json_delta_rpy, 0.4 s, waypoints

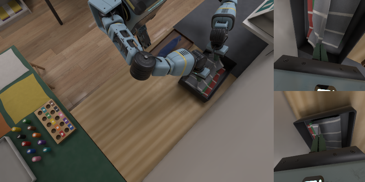R 581 -43 111, 36 16 -92, -93 -1 -37, 2. L 564 156 99, 36 15 -92, -93 0 -36, 1. Base. Camera 592 -583 1004, -24 23 -94, 70 72 0

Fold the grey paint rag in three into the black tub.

{"right": {"position": {"x": -16.9, "y": -1.6, "z": -15.9}, "rotation": {"roll": -1.4, "pitch": 4.0, "yaw": 0.4}, "grip": 0.04}, "left": {"position": {"x": -14.5, "y": -0.5, "z": -12.2}, "rotation": {"roll": -1.4, "pitch": 4.0, "yaw": 0.4}}, "base": {"forward": -0.1, "left": 0.0, "turn_left": 0.0}}
